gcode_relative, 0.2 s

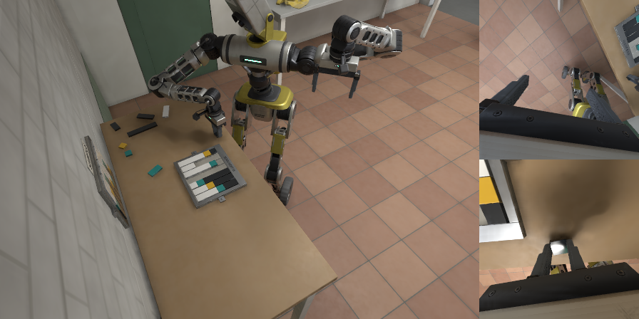R 280 -126 25, -1 1 -100, -55 -84 0, 29. L 301 349 377, 0 0 -100, 0 -100 0, 110. Base. Camera 1160 377 975, -60 -27 -75, -36 93 -5

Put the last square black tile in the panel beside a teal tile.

T1 G91 G1 X10.0 Y5.3 Z19.6 A0.0 B0.0 C-0.2 S18.9
